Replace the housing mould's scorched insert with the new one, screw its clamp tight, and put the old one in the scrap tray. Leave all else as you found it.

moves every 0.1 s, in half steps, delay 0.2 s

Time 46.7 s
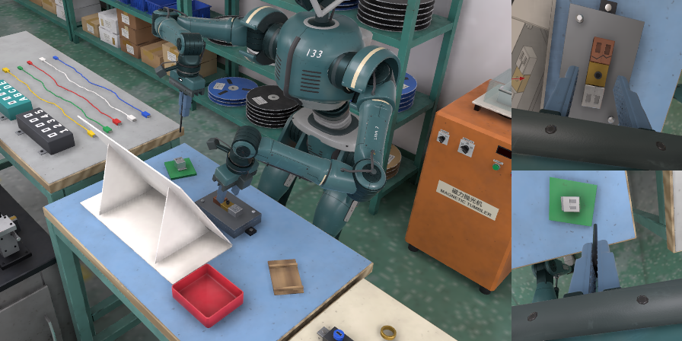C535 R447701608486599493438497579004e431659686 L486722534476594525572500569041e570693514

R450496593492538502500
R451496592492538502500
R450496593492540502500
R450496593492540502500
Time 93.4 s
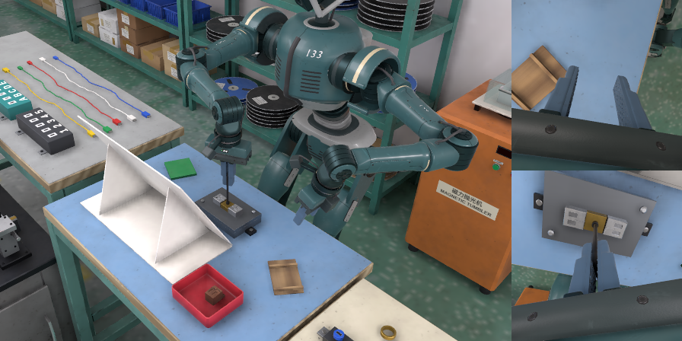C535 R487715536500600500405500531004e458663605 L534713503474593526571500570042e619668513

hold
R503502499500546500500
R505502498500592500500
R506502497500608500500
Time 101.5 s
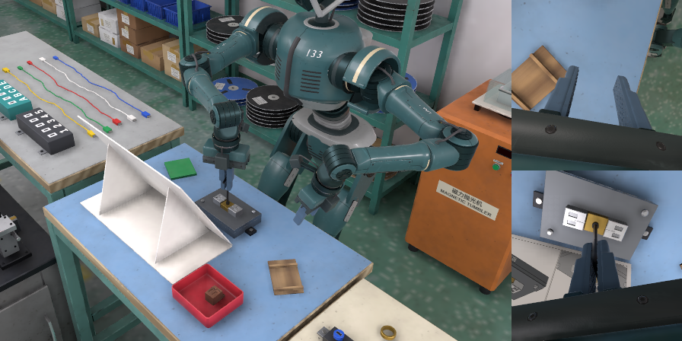C535 R485715532500600500589500454004e461666603 L534713503474593526571500570042e619668513

R496502507500608500500
R498502508500608500500
R499502506500610500500
R501502507502608501500
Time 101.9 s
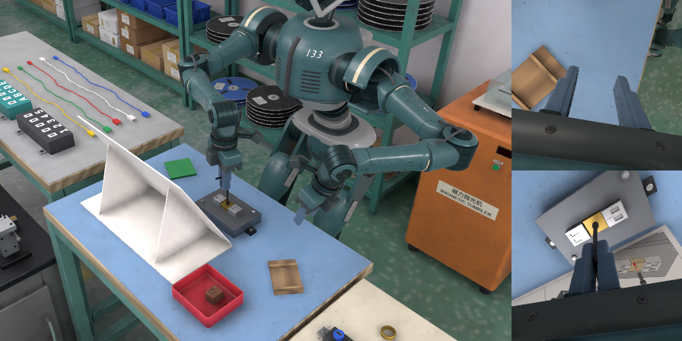C535 R484715533500600500527500404004e459667604 L534713503474593526571500570042e619668513

R502502508502608501500
R503502506500608500500
R503502506500600500500
R503496504
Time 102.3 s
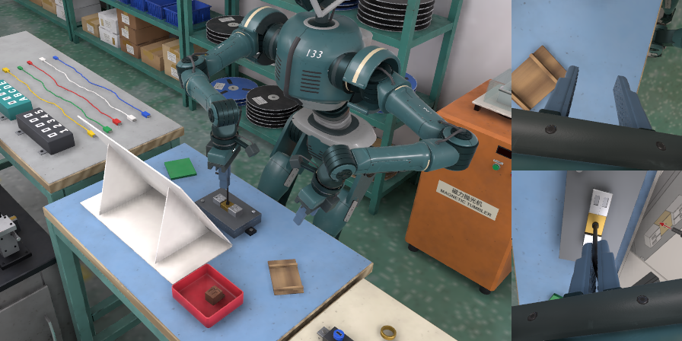C535 R485715535499600500448500415004e458669605 L534713503474593526571500570042e619668513

R500490500501498498500
R497488496501446498500
R497494494500410500500
R497500494500396500500
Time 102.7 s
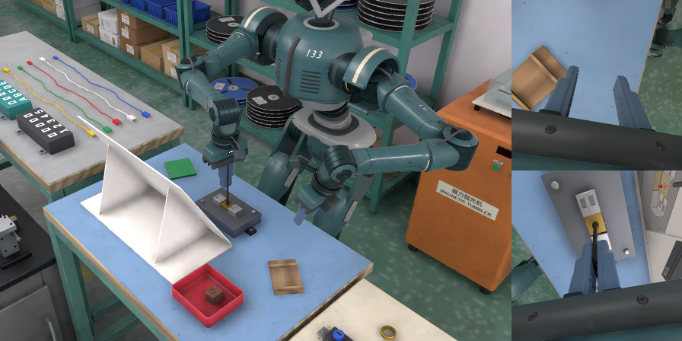C535 R485714535500600500429500430004e458668605 L534713503474593527571500570042e619668513

R498500495498394499500
R499500493498394499500
R499500493500394500500
R502500492500392500500
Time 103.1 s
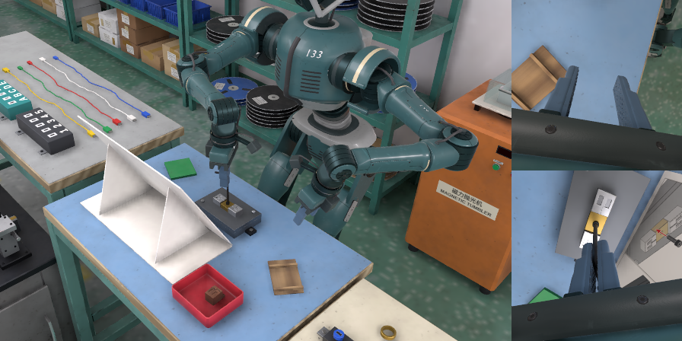C535 R484714534500600500498500400004e459666604 L534713503474593526571500570042e619668513

R504500493498392499500
R505500496498392499500
R506500497500394500500
R508500498500394500500
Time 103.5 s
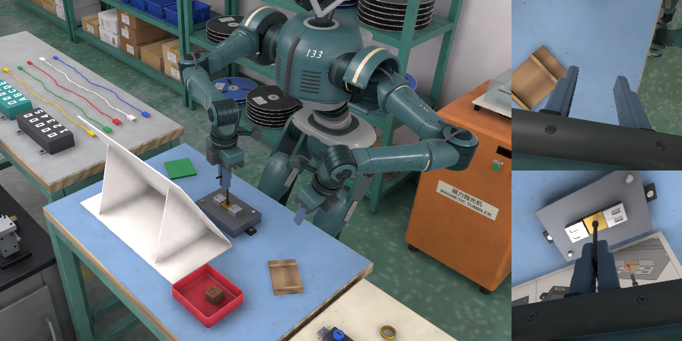C535 R485714532500600500571500430004e460665603 L534713503474593526571500570042e619668513

R508500498500394500500
R507498499500392500500
R506498501499392497500
R505500503499392497500
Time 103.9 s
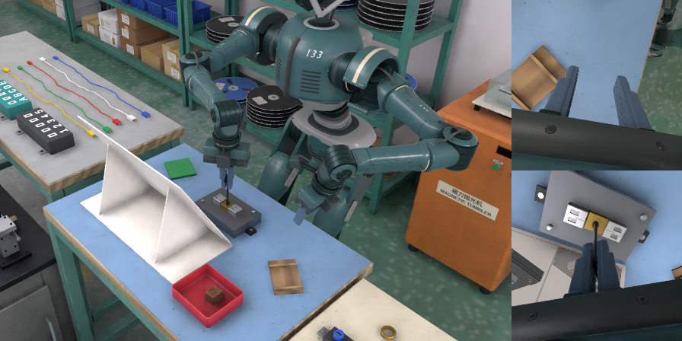C535 R486714532500600500600500502004e461664602 L534713503474593526571500570042e619668513

R505502503500394500500
R506500506500394500500
R505500507500394500500
R501500507500394500500
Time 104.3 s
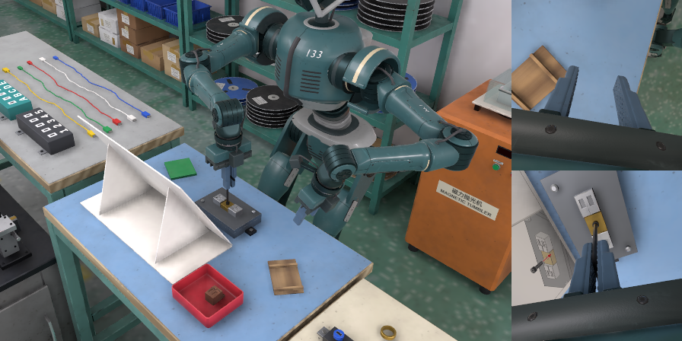C535 R488714532500600500567500574004e461663603 L534713503474593526571500570042e619668513

R501500507501392498500e495506504
R501500507501394498500
R499500506500394500500
R497500505500392500500
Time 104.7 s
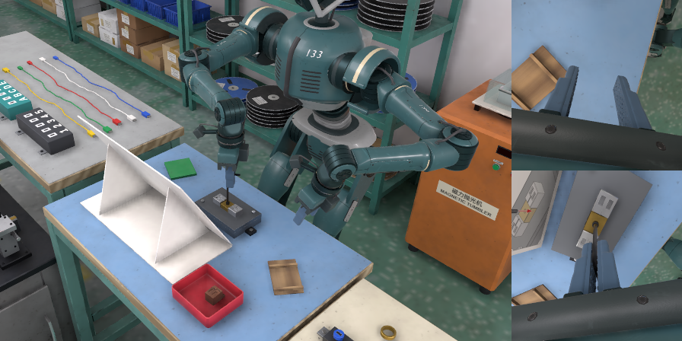C535 R488714534500600500493500600004e460664604 L534713503474593526571500570042e619668513

R496500507501394498500
R494500506501394498500
R494500503498400499500
R496500503500438500500
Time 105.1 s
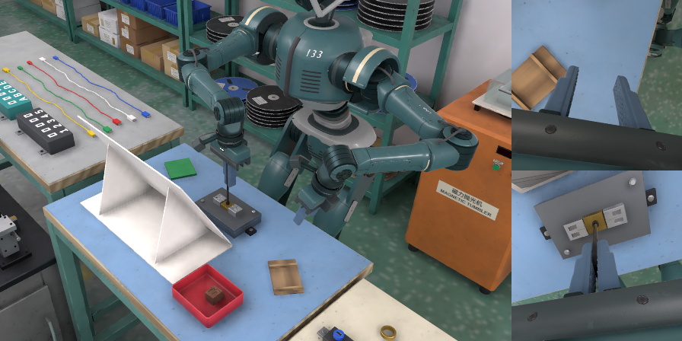C535 R487714535500600500423500564004e458663605 L534713503474593526571500570042e619668513

R497502501500478500500
R500508500
R500512500
hold
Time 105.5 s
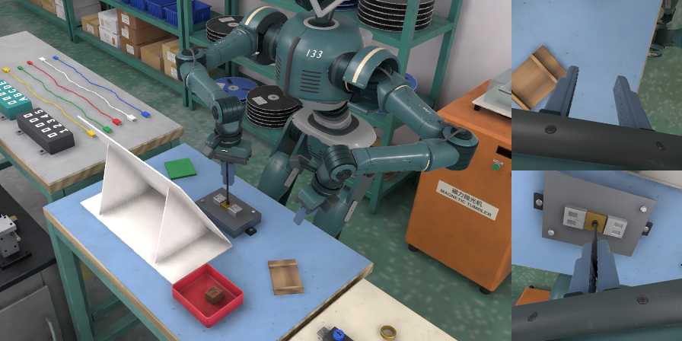C535 R487714536500600500405500531004e458663605 L534713503474593526571500570042e619668513

hold
R504502497502546501500
R506502497502592501500
R505502496500608500500
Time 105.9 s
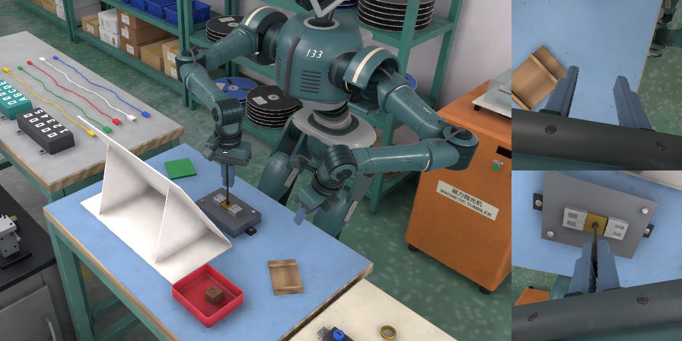C535 R487715536500600500406500535004e458663605 L534713503474593526571500570042e619668513

R505502496500610500500
R504502493500610500500
R502502492500608500500
R499502493500608500500e506512497
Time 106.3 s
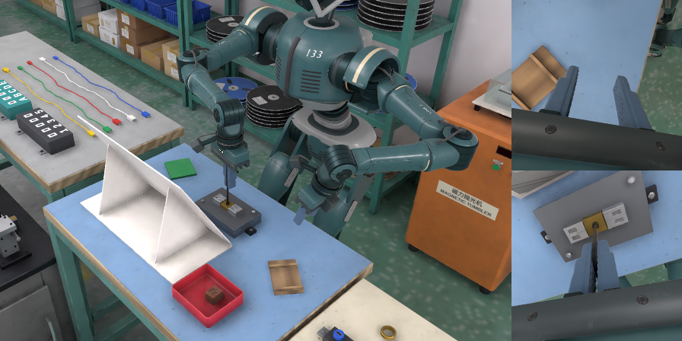C535 R488715535500600500460500592004e459664604 L534713503474593526571500570042e619668513

R499502493500610500500 Le500502500
R497502494500610500500
R497502494502608501500
R496502495502608501500
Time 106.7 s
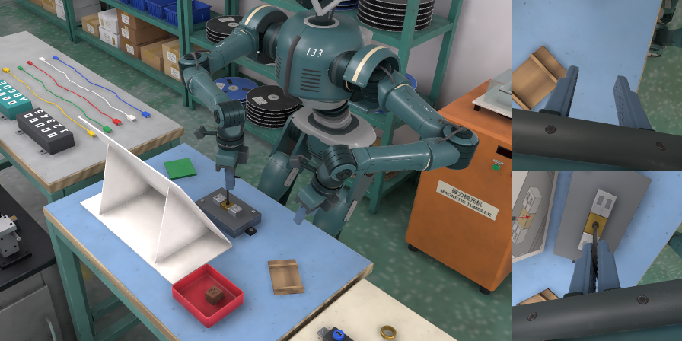C535 R488715533500600500540500592004e461666603 L534713503474593526571500570042e619669513

R495502497501608503500
R495502497499608502500
R494502499500608500500
R493502501500608500500
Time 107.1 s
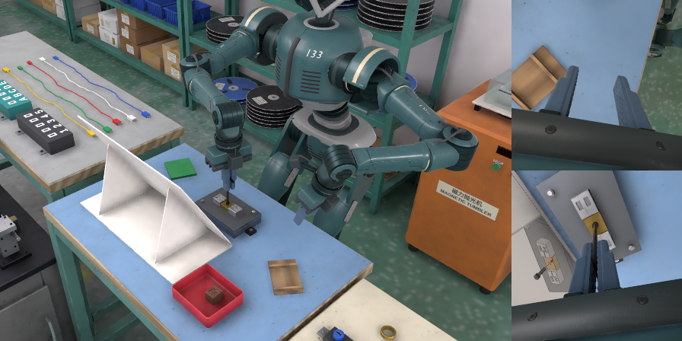C535 R487715532500600500594500533004e461666603 L534713503474593526571500570042e619668513

R493502501502608501500
R494502503502610501500
R495502504500610500500
R494502506500608500500
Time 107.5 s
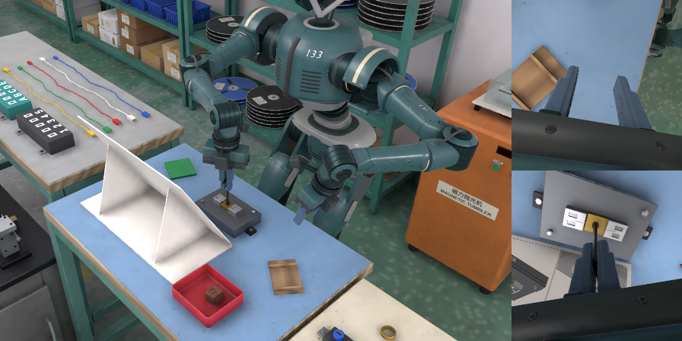C535 R485715532500600500589500454004e461667603 L534713503474593526571500570042e619668513

R496502507500606500500
R497502505500592500500
R500502504502578501500
R500502504502572501500
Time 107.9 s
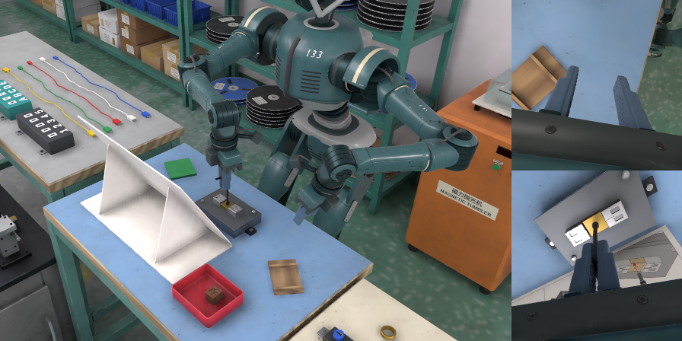C535 R484715533500600500529500404004e459668604 L534713503474593526571500570042e619668513

R500502504500566500500
R501502503500550500500
R501502503500534500500
R499502502500526500500
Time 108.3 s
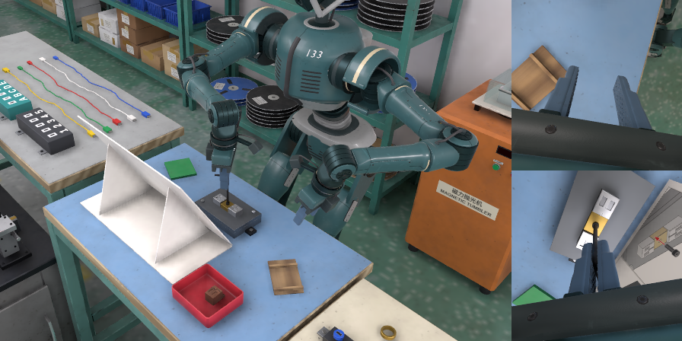C535 R484715534500600500479500402005e459669604 L534713503474593526571500570042e619668513

R500502500500524500500
R500502500500524500500
R500502500500524500500
R500502500500520500500
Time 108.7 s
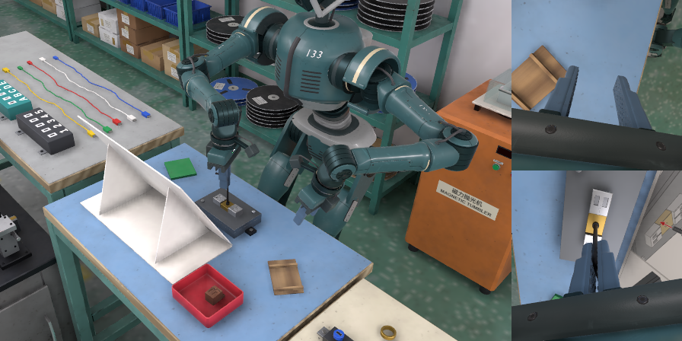C535 R484715535500600500461500408005e459669605 L534713503474593526571500570042e619668513

R500502500498518499500
R500502500498516499500
R500502500500514500500
R500502500500514500500
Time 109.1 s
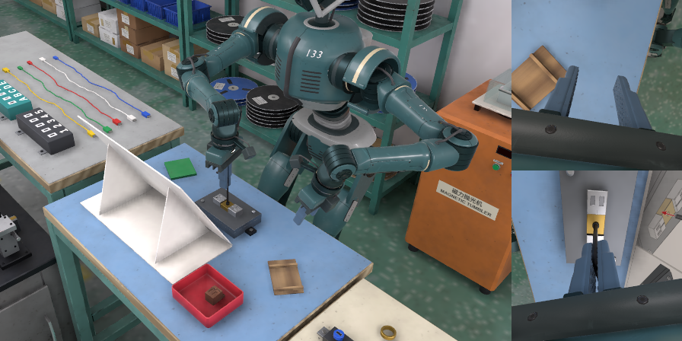C535 R485715535500600500448500414005e459669605 L534713503474593526571500570042e619668513

R500502500500516500500
R500502500500516500500
R500500500500494500500
hold
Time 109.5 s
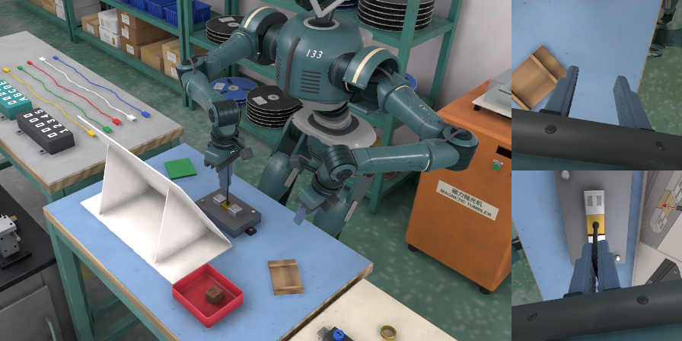C535 R485715535500600501440500420005e459670605 L534713503474593526571500570042e619668513

hold
hold
hold
R500500500500494500500 L500500500500500500488
R500500500500488500500
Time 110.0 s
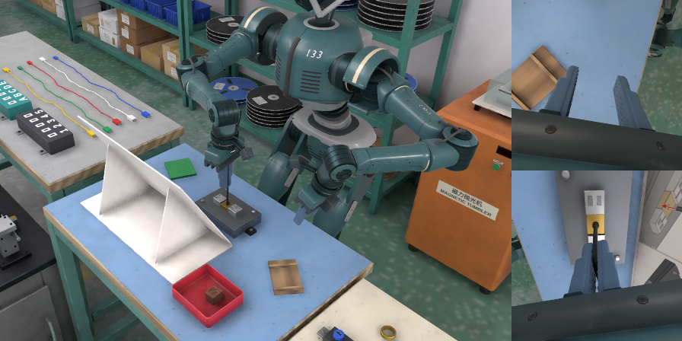C535 R485715535500600500443500418005e459669605 L534713503474593526571500570042e619668513

R500494500500490500500
R500484500500494500500
R499466502495492497500
R495454504487484495500 L498498503
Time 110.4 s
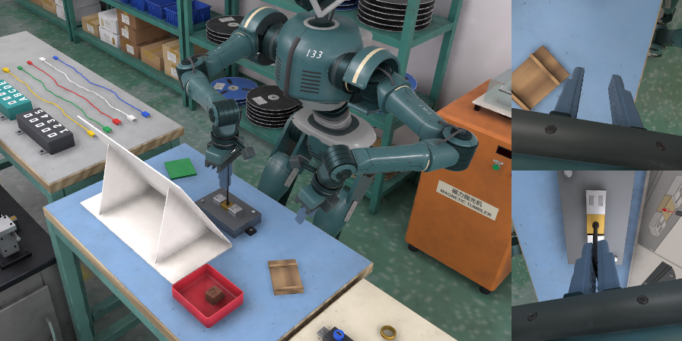C535 R485715535500600500448500414004e459668605 L534713503474593526571500570030e619668513

R491456508467458489500 L484490516503496504500
R489464515448432482500 L466480531508494507500
R487470523440420480500 L447468548511490509500
R489470524438420479500 L436460560514486512500
